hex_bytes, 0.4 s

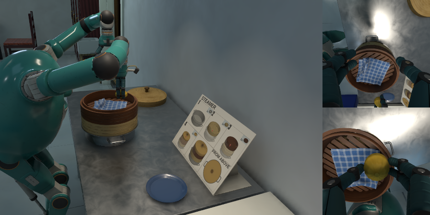R -165 485 1190, 0 100 0, 7 0 -100, 44, tips 0 -31 145, 12 30 147, -12 30 147. L -274 405 1446, -1 100 0, 96 0 28, 79, tips 0 49 146, 12 -47 146, -12 -47 147. Base. Camera 764, 2 42 91, 100 -6 0

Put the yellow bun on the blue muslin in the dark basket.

5DD4C78B7800800800C48800800800800800800800800800800800800800800800602800800800800800800800800800800800800
